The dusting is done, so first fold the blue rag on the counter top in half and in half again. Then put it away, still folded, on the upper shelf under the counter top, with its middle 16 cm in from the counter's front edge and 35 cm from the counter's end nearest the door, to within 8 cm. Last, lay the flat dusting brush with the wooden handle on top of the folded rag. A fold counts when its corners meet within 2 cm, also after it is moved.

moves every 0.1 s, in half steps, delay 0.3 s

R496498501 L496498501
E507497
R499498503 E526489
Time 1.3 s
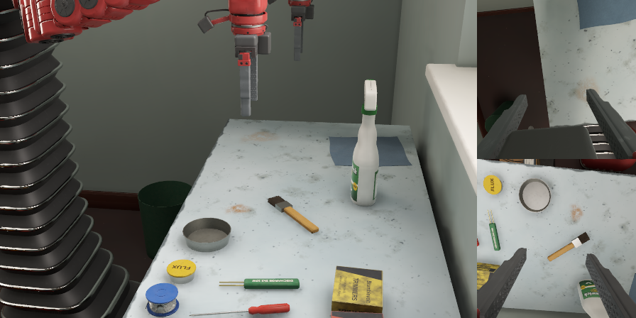C525 R501600523500600500517500598080e455538537 L539612668500600500483500401080e493547686

E554478
E585465
L498498502 E613453
E637443
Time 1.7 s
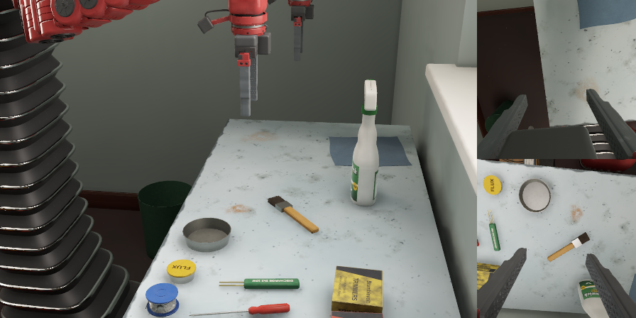C525 R501600523500600500517500598080e455538537 L539612668500600500483500401080e493547686

E654436
E663433
E664433
E656436
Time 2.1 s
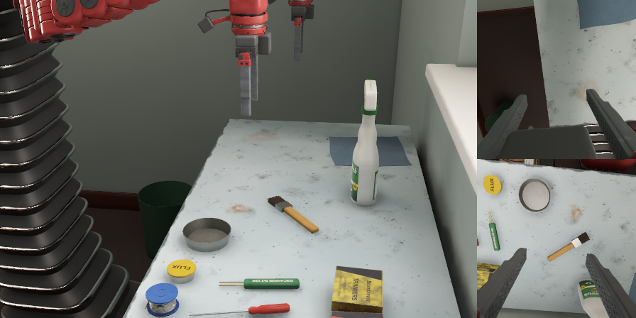C525 R502600523500600500517500598080e455538537 L539612668500600500483500401080e493546686

E641442
E618451
E589463
E556476
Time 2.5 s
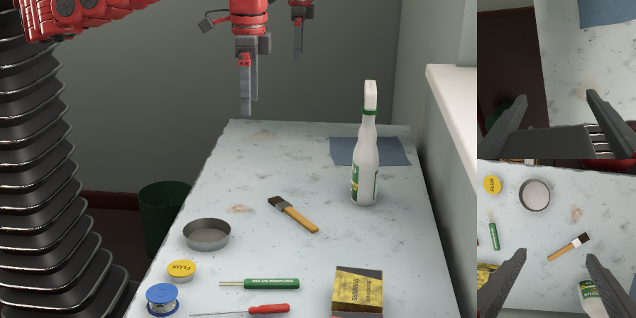C525 R502600523500600500517500598080e455538537 L539612668500600500483500401080e493546686

hold
hold
hold
hold
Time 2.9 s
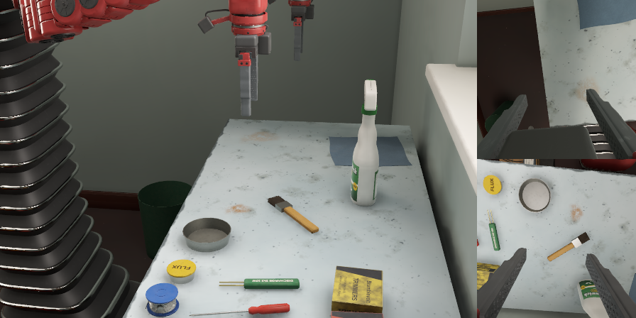C525 R502600523500600500517500598080e455538537 L539612668500600500483500401080e493546686

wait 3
E491504
E471511
E441522
E409533
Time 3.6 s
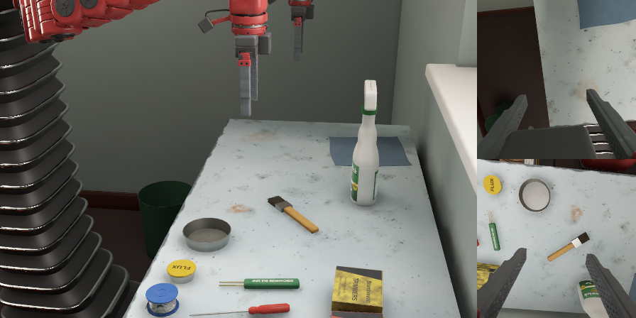C525 R502600523500600500517500598080e455538537 L539612668500600500483500401080e493546686

E381544
E359552
E345557
E340559
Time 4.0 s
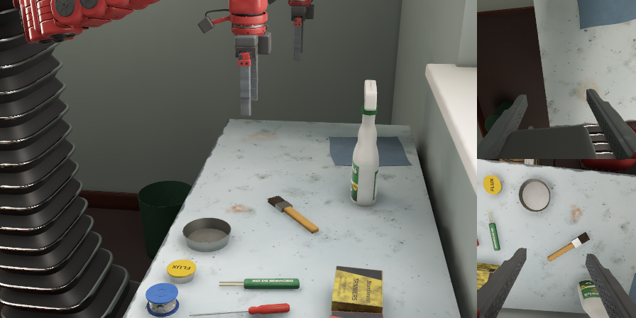C525 R502600523500600500517500598080e455538537 L539612668500600500483500401080e493546686

E344557
E357552
E379544
E408534
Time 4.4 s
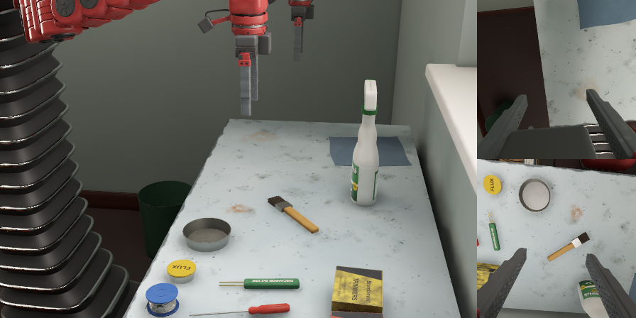C525 R502600523500600500517500598080e455538537 L539612668500600500483500401080e493546686

E442522
hold
hold
hold
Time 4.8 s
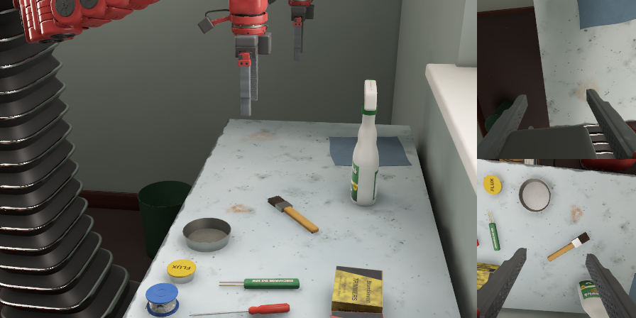C525 R502600523500600500517500598080e455538537 L539612668500600500483500401080e493546686

hold
hold
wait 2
R496492503 L496492501
R496484503e504484501 L496484501e503486495
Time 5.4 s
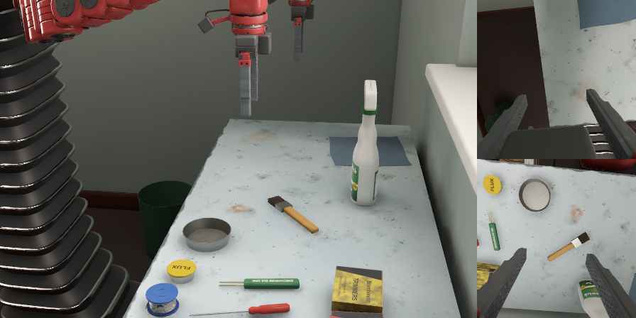C525 R502600523500600500517500598080e455538537 L539612668500600500483500401080e493546686

R498478502e504478501 L498478502e502478498
R498482500 L498482502
hold
hold
hold
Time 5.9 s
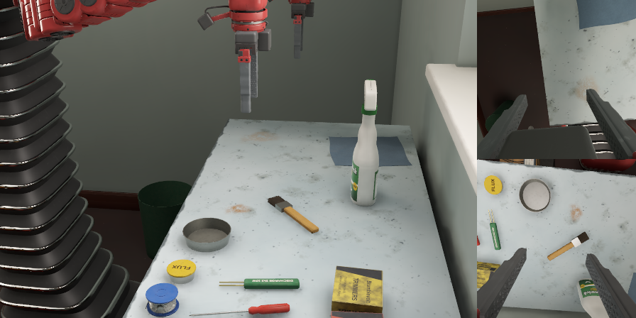C525 R502598523500600500517500598080e455536537 L539610668500600500483500401080e493544686

hold
L499498496498500498500
L507500485495500495500
L519502468493500493500e509512484
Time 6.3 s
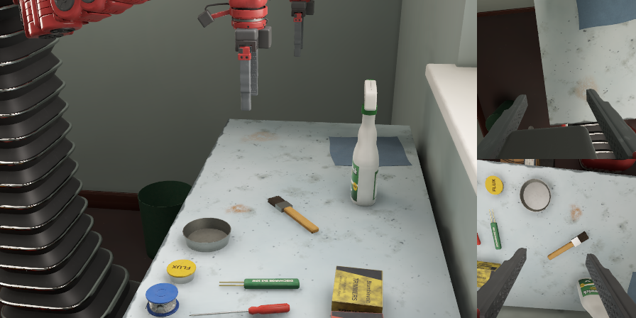C525 R502597523500600500517500598080e455535537 L540610668500600500483500401080e493544686

L530504452488498490500e514522477
Re502496502 L540508436485496486500e515532469
Re502496502 L548514425483494483500e514542463
Re502496502 L551522418481494481500e513554457
